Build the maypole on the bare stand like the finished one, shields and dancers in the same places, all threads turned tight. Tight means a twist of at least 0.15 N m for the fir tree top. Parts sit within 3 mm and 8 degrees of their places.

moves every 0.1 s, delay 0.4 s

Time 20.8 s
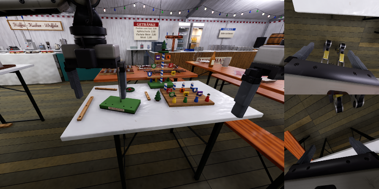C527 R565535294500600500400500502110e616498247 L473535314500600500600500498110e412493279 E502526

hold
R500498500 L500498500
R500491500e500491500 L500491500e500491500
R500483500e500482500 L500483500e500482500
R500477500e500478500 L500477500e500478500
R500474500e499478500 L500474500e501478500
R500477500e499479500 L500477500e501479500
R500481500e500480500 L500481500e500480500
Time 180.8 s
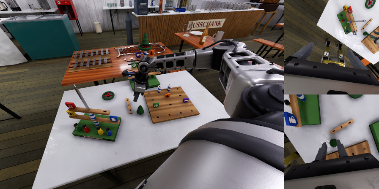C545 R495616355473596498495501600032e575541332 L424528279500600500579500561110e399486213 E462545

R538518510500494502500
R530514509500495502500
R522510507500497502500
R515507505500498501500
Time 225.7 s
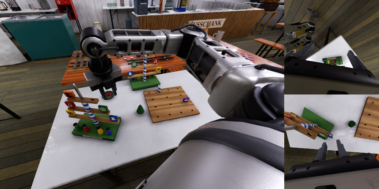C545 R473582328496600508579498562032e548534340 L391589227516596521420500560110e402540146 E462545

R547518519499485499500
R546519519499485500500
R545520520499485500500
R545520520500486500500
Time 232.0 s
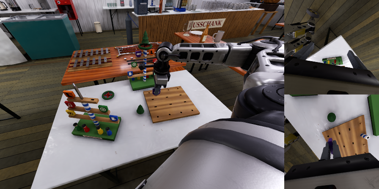C545 R515595348494600501497499600009e586536326 L391589227516597521420500560110e402540146 E462545

R452482483500504500500
R451484482500504500500
R451484482500504500500
R451485483500504500500
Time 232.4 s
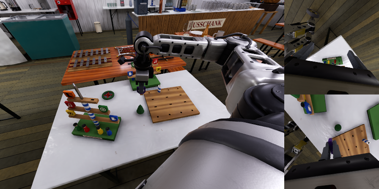C545 R494586340495600501502500600009e569537335 L391589227515597521420500560110e402540146 E462545

R452487484500504500500e450490502
R456489485500503500500e454491498
R463490487500503501500e462493496
R473493491e474494496
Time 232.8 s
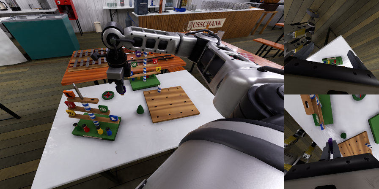C545 R472579332496600501509500600009e545536340 L391589227515597521420500560110e402540146 E462545

R482496494500501500500e481498496
R489497497500501500500
R495499498
hold
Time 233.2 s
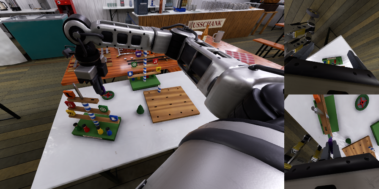C545 R456574326496600501513500599009e528532338 L391588227516597521420500560110e402540146 E462545

R500500500
hold
hold
hold
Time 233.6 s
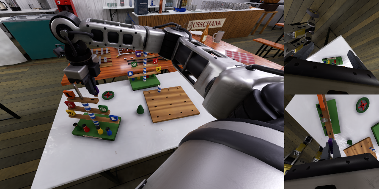C545 R453573325496600501514500599009e525532337 L391588227516597521420500560110e402540146 E462545

R496503500
R491506501500500499500
R487509501
R486511502500499499500
R490510501
R495507501
R498506500
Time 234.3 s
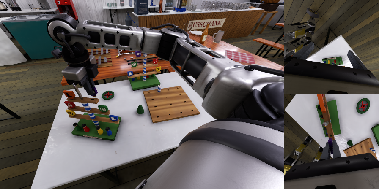C545 R449576325497600501514500599009e521533336 L391588227516597521420500560110e402540146 E462545

R500506500500500501500
R501507500500501502500
R501507500500501503500
R501506500500500503500
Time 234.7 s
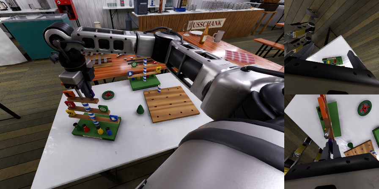C545 R446579326497600501513500599009e519534336 L391588227516597521420500560110e402540146 E462545

R501503500500500502500
R500501500
R500500500500500501500
hold
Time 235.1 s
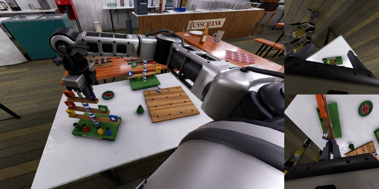C545 R447582326494600501514500599009e521536336 L391588227516597521420500560110e402540146 E462545

R500500500
R500500500500500500510
hold
hold
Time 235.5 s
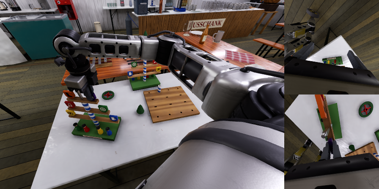C545 R447583326492600501514500599009e522537336 L391588227516597521420500560110e402540146 E462545

hold
hold
hold
R500494500
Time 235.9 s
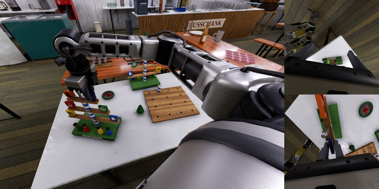C545 R447583326492600501514500599019e522537336 L391588227516597521420500560110e402540146 E462545

R501486500
R504478500
R508474500500502500500
R517479502500505500500
R526487504500507501526
R536493507501509502500
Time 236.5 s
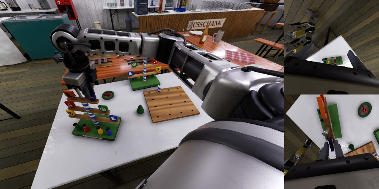C545 R448577326492600501514500599019e522534337 L391588227516597521420500560110e402540146 E462545

R542496509501511502500
R544504514501511502500
R543513520501511503500
R539520525501510503500
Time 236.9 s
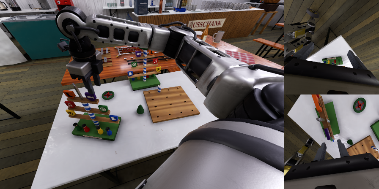C545 R459570328490599503524500597045e533532339 L391588227516597521420500560110e402540146 E462545

R535524528501509502500
R532527529501508502500
R529529530501507502500
R527531531501506502500
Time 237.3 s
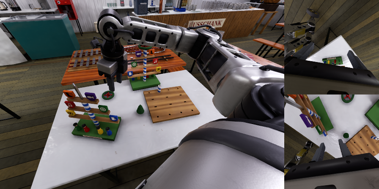C545 R478575336486599506540500592045e555535339 L391588227516597521420500560110e402540146 E462545

R526532531501506502500
R527531531502507502500
R527530532502507502500
R528529532502507502500
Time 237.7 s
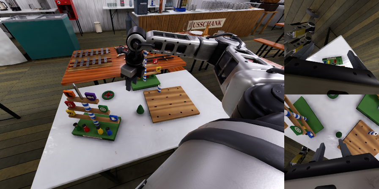C545 R491588349484598509550500587045e571539334 L391588227516597521420500560110e402540146 E462545

R528528533502508502500
R529527533502508503500e512499493
R530526533502508503500
R530524534503508502500
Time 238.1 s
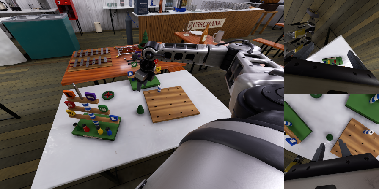C545 R503601363482598513559500581045e579541330 L391588227516597521420500560110e402540146 E462545

R530524533503509502500
R531523533503509502500
R531522533503509502500
R527518529502508502500
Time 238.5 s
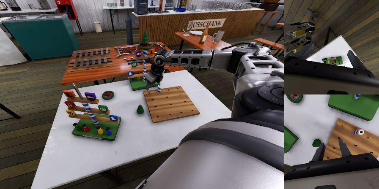C545 R516613378481596519569500573045e583542327 L391588227516597521420500560110e402540146 E462545

R522514523502506502500
R516509516502505501500
R511506511501503501500
R505503507501502501500
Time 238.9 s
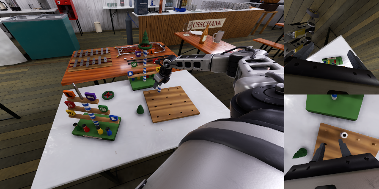C545 R530623393480595525578500563045e583545327 L391588227516597521420500560110e402540146 E462545

R503502503
hold
R500501500
hold
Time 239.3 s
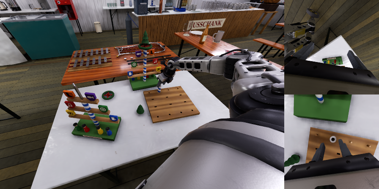C545 R535626398480594528581500559045e582546327 L391588227516597521420500560110e402540146 E462545

hold
hold
R499504501
R498510503
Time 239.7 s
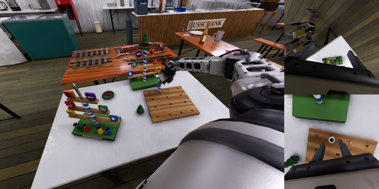C545 R535626398480594528581500558045e582546327 L391588227516597521420500560110e402540146 E462545

R497517505
R497520506
R497517505
R498511504
R499506502
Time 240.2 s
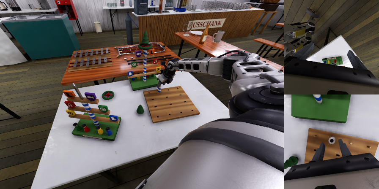C545 R534629399480594528581500558045e579549328 L391588227516597521420500560110e402540146 E462545

R499503501
R500502501
hold
R500500500
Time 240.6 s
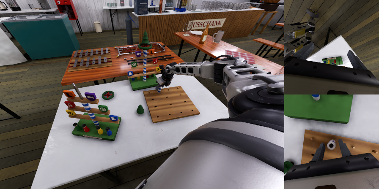C545 R533636401480594528581500558045e575552329 L391588227516597521420500560110e402540146 E462545

R500499500499500500460
R500500500499500500460
R500500500500500500473
hold
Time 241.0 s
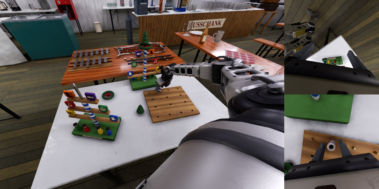C545 R533637402480594528581500558045e575553329 L391588227516597521420500560110e402540146 E462545

hold
hold
hold
hold
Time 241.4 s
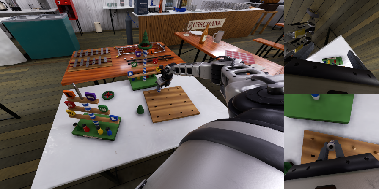C545 R533636402480594527581500558020e575553330 L391588227516597521420500560110e402540146 E462545

R500494500
R499486500
R497476498
R493470495500498500500
R484470487500496500500
R475473480500494500500
R469474476500492500500
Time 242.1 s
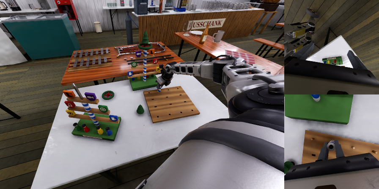C545 R533632401480594527581500558020e577550329 L391588227516597521420500560110e402540146 E462545

R466473474500492500500e502489501
R464473472500492500500
R464473472499491500500
R464473472499491500500
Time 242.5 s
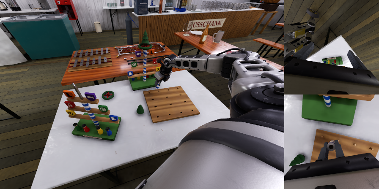C545 R525619395479594526577500564020e581545328 L391588227516597521420500560110e402540146 E462545

R464473473500492500500
R464473472500492501500
R464473472500491501500
R465473472500491500500
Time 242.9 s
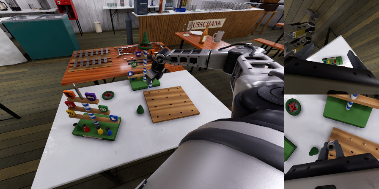C545 R509607382475594523568500574020e580542329 L391589227516597521420500560110e402540146 E462545

R465473473500492500500
R464473473499492500500e478494510
R464474472499491500500e475493510
R465474472500491500500e471492510
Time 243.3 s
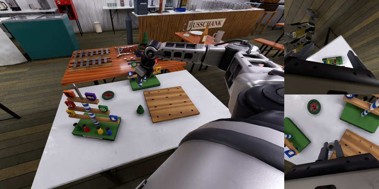C545 R493595370472594520557500582020e574541333 L391589227516597521420500560110e402540146 E462545

R465473472500492500500
R464472472500492500500
R464472472500491500500
R465473472500491501500
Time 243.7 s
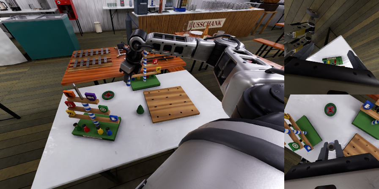C545 R477583358470594516546500589020e563538337 L391589227515597521420500560110e402540146 E462545

R465474472500492501500
R465474473500492500500
R466474473500492500500
R470477477500493500500
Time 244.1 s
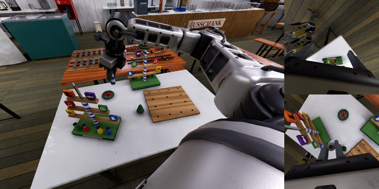C545 R461570345468594512534500594020e547533340 L391588227516597521420500560110e402540146 E462545

R476481481500494500500
R483487486500495501500
R489491491500497501500
R493495495
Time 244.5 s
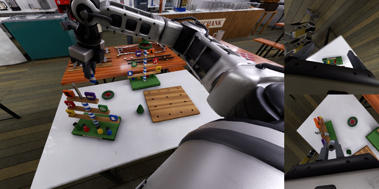C545 R446559333467594508522500597020e531527339 L391588227516597521420500560110e402540146 E462545

R496497497500499500500
hold
hold
hold
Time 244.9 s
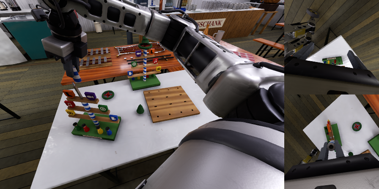C545 R439553327466594506516500599020e525525337 L391588227516597521420500560110e402540146 E462545

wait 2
R495501501499500499500
R489502502
R489506502
R493509501
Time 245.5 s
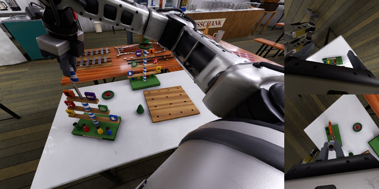C545 R439553327466594506516500599020e524524337 L391588227516597521420500560110e402540146 E462545

R498512500
R500515500
R500523500
R500531500
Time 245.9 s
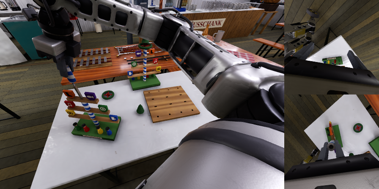C545 R435555328467594505516500599020e521525336 L391588227516597521420500560110e402540146 E462545

R500535500
R500533500
R500525500
R500516500
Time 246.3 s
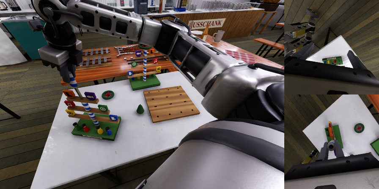C545 R435563328467594505516500599020e522530337 L391588227516597521420500560110e402540146 E462545

R500509500
R500504500
R500502500
hold
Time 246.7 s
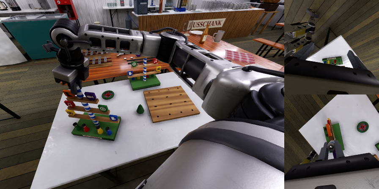C545 R435576328467594505516500599020e523536337 L391588227516597521420500560110e402540146 E462545

hold
R500502500500500499511
hold
R500501500
hold
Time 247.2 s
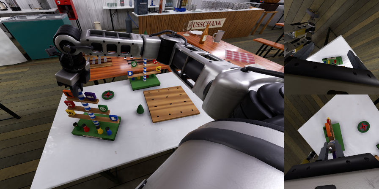C545 R434577328467594505516500599020e523537337 L391588227516597521420500560110e402540146 E462545

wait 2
R502493500
R505486500
R509479500
R514477502500499500500
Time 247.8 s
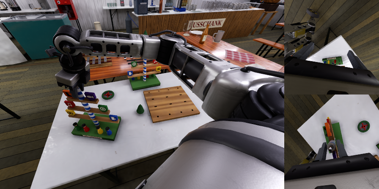C545 R435578327467594505516500599031e523537337 L391588227516597521420500560110e402540146 E462545

R521485507500497500500
R529495514499495501500
R537504520499493501500
R542508524500492500500
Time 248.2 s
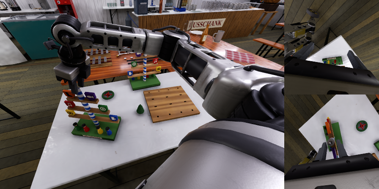C545 R439570328467594505515500599031e526533338 L391588227516597521420500560110e402540146 E462545

R541512528500494500500e543503500
R536517531500499499500 Le500496500
R527521533500505498500e523505497
R519524536500511497500e513510497
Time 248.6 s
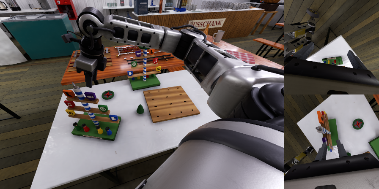C545 R454570336466594501505501600031e543535340 L391588227516597521420500560110e402540146 E462545

R519524540499517496500e508509498 Le500501500
R520521542499520497500e506503499
R519517538500519497500e505503499
R517513531500516498500
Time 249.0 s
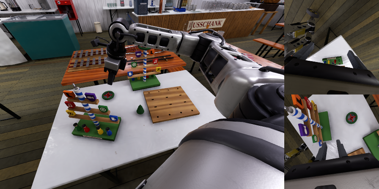C545 R467580351468595503512501599031e555538339 L391589227516597521420500560110e402539146 E462545

R513510522500511498500
R509506515500507498500
R504503508500504499500
R502502504500502500500
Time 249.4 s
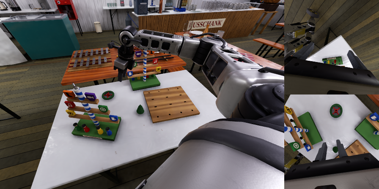C545 R475587367474596510539501592031e557539338 L391588227516597521420500560110e402540146 E462545

R501501501500501500500
R500500500
hold
hold
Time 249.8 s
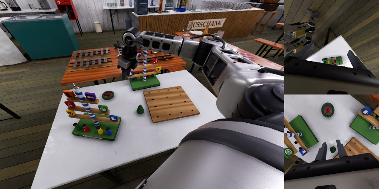C545 R478589372476597511545500589031e557540338 L391588227516597521420500560110e402540146 E462545

B500500501
B500500510
B500500526
L500500499 B500500543
R498500499 B500500555
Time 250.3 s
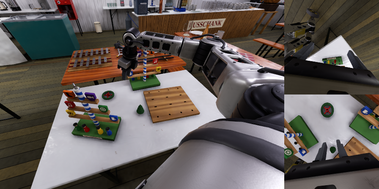C545 R478589372477597512546500589031e557540338 L391588227516597521420500560110e402540146 E462545

L500500499 B500500560
B500500558
B500500550
L500500500 B500500537
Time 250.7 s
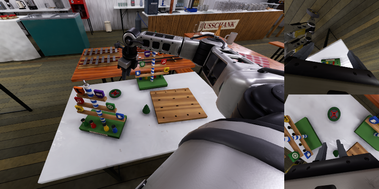C545 R477589372477597511546501589031e557540338 L391588227516597521420500560110e402540146 E462545

B500500520
R501500501 L500500501
R502500501
L500500501
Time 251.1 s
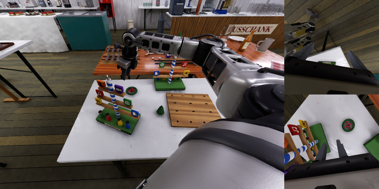C545 R477589372477597512546500589031e557540338 L391588227516596521420500560110e402540146 E462545

hold
hold
hold
R501505503501502501500
